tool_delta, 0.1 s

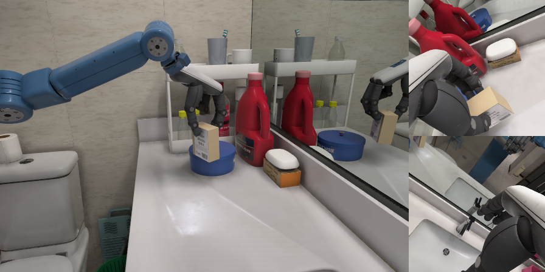R 56 -71 222, 0 100 0, 98 0 19, 136, tips 21 -15 175, 30 148 177, 6 149 178, -18 150 173, -40 147 146. L -1 234 746, -1 100 -1, -82 -1 -57, 35, tips 22 -37 176, 34 -94 178, 9 -94 178, -15 -61 79, -31 -59 72. Camera 1226, -1 33 94, 100 2 0

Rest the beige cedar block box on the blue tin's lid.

R500500500500500500500 L454473499501499500485t501487497i499508498m499507498r500499500l501500500
